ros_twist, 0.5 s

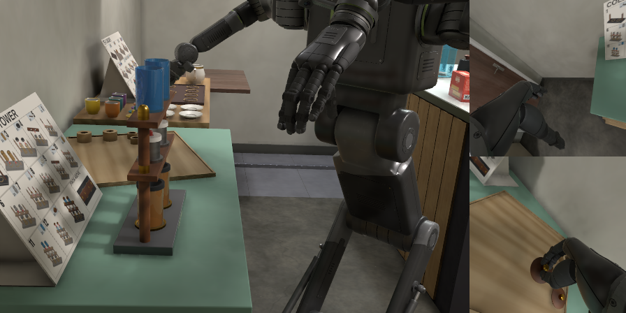R 131 -662 118, 0 0 -100, 90 -43 0, 8, tips 15 34 124, 24 57 125, 6 57 125, -10 41 57, -21 40 52. L 510 199 345, 0 0 -100, -100 0 0, 96, tips 15 12 123, 21 -106 124, 4 -106 125, -13 -107 122, -28 -104 102. Base. Camera 1139 632 528, -70 -65 -31, -69 72 4

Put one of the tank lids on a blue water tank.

right_twist: {linear: {x: 0.102, y: 0.122, z: 0.120}, angular: {x: -0.01, y: 0.00, z: 0.12}}
right_gripper: {position: 0.000}
right_thumb: {thumb_x: 0.001, thumb_y: 0.003, thumb_z: 0.000}
right_index: {index_x: 0.000, index_y: 0.000, index_z: 0.000}
right_middle: {middle_x: 0.000, middle_y: 0.000, middle_z: 0.000}
right_ring: {ring_x: -0.002, ring_y: 0.003, ring_z: -0.002}
right_little: {little_x: -0.001, little_y: 0.004, little_z: -0.001}
left_twist: {linear: {x: 0.001, y: 0.000, z: 0.000}, angular: {x: 0.00, y: 0.00, z: 0.00}}
left_gripper: {position: 0.096}
left_thumb: {thumb_x: 0.000, thumb_y: 0.000, thumb_z: 0.000}
left_index: {index_x: 0.000, index_y: 0.000, index_z: 0.000}
left_middle: {middle_x: 0.000, middle_y: 0.000, middle_z: 0.000}
left_ring: {ring_x: 0.000, ring_y: 0.000, ring_z: 0.000}
left_little: {little_x: 0.000, little_y: 0.000, little_z: 0.000}
cmd_vel: {linear: {x: 0.000, y: 0.000}, angular: {z: 0.000}}
